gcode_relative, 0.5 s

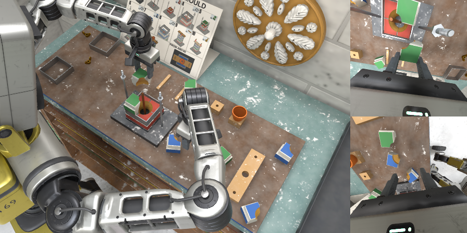R 443 -172 1016, 2 1 -100, -95 -30 -2, 59. L 477 130 1033, -1 1 -100, -28 96 1, 44. Base. Camera 96 -516 1893, 34 42 -84, 78 -62 0

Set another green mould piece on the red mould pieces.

T1 G91 G1 X71.9 Y-72.8 Z-56.5 A-0.4 B1.4 C-12.4 S59.0
T2 G91 G1 X-19.2 Y-26.9 Z-27.0 A0.0 B0.0 C0.0 S32.4
